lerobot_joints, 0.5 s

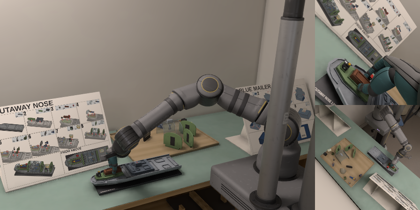R joints -37 66 49 74 83 -72 -69, 379 467 61, 11 -1 -99, 99 -1 11, 8, tips 13 24 104, 13 52 105, 5 38 53. Torso joints 576. Base. Camera -669 817 710, 84 -42 -34, -44 -90 2
{"j1.pos": -37.5, "j2.pos": 66.0, "j3.pos": 48.9, "j4.pos": 74.2, "j5.pos": 83.2, "j6.pos": -72.4, "j7.pos": -68.6, "grip.pos": 10, "thumb_x.pos": 12.8, "thumb_y.pos": 24.0, "thumb_z.pos": 104.2, "index_x.pos": 13.0, "index_y.pos": 51.6, "index_z.pos": 105.5, "middle_x.pos": 5.4, "middle_y.pos": 37.7, "middle_z.pos": 52.9, "t1.pos": 576.5, "forward.pos": 0.0, "left.pos": 0.0, "turn_left.pos": 0.0}

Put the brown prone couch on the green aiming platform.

{"j1.pos": -37.3, "j2.pos": 66.1, "j3.pos": 48.8, "j4.pos": 74.2, "j5.pos": 83.2, "j6.pos": -72.2, "j7.pos": -68.6, "grip.pos": 0, "thumb_x.pos": 13.6, "thumb_y.pos": 35.3, "thumb_z.pos": 100.9, "index_x.pos": 14.8, "index_y.pos": 40.4, "index_z.pos": 101.9, "middle_x.pos": 5.4, "middle_y.pos": 37.8, "middle_z.pos": 52.9, "t1.pos": 576.4, "forward.pos": 0.0, "left.pos": 0.0, "turn_left.pos": 0.0}
